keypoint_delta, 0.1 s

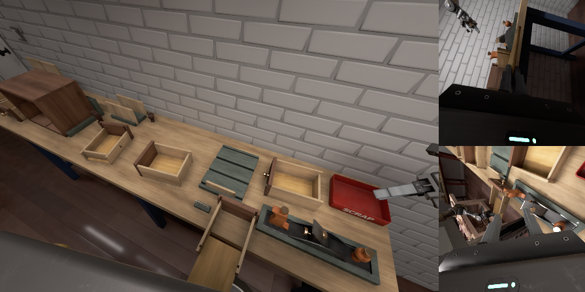R 418 418 209, -69 71 15, 72 65 24, 45. L -85 705 20, 95 0 32, 0 100 0, 5. Base. Camera 1575, 0 74 67, 100 0 0

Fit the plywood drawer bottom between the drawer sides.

R500500500 L516500534501494499500503499 B500500500
